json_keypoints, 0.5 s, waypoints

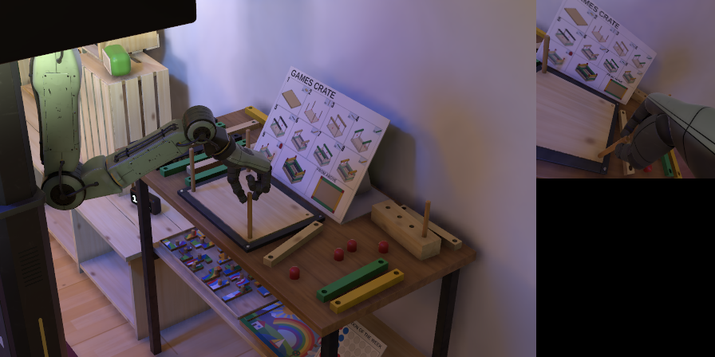R 440 -150 143, 1 -1 -100, 96 -28 1, 4, tips 20 40 148, 21 71 150, 8 54 84, -13 50 74. Base. Camera -604 -1616 1289, 51 68 -52, 80 -60 0
{"arm": {"points": [439.3, -149.2, 262.9, 428.6, -147.1, 142.8, 451.6, -153.7, 143.0], "thumb": [20.3, 39.5, 148.1], "index": [21.4, 70.7, 149.8], "middle": [8.3, 54.3, 84.4], "ring": [-13.5, 50.0, 74.2]}, "base": [0.0, 0.0, 0.000]}

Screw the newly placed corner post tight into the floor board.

{"arm": {"points": [439.4, -149.2, 262.9, 430.5, -147.6, 142.8, 449.8, -153.1, 143.0], "thumb": [7.3, 46.5, 147.2], "index": [33.9, 63.6, 149.0], "middle": [8.3, 54.2, 83.6], "ring": [-13.5, 49.4, 73.9]}, "base": [-0.1, 0.0, 0.000]}
